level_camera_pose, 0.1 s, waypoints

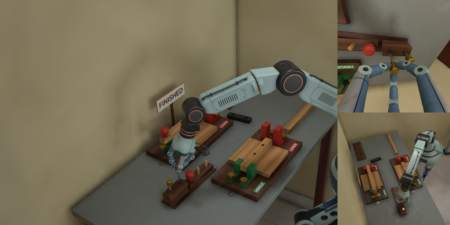R -58 1011 1246, -29 96 -3, -84 -27 -46, 15, tips 0 -15 146, 13 8 146, -14 8 146. Base. Camera 1150, -5 52 85, 100 9 0
R486753562471596497416473454015t500500500i500500500m500500500 B500500500

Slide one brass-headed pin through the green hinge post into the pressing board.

R489746561471596498415473454016t500524485i470483476m531482475
